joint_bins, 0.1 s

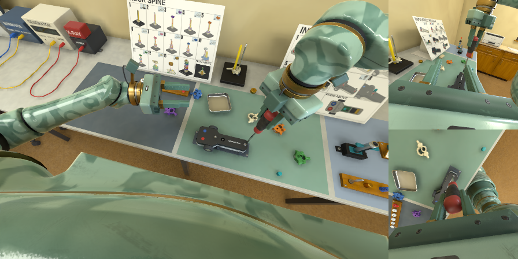R joints 109 37 -104 124 -111 94 -72, 367 -121 1019, -3 2 -100, -77 -64 1, 28. L joints 18 59 -37 121 147 -34 101, 394 114 1013, 27 -96 -7, -96 -27 -2, 50. Torso joints 346. Base. Camera 124 16 1362, 43 11 -90, 25 -97 0

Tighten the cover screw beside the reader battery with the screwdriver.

132 125 124 127 132 125 84 0 128 128 128 128 128 128 128 116 128 128 128 128
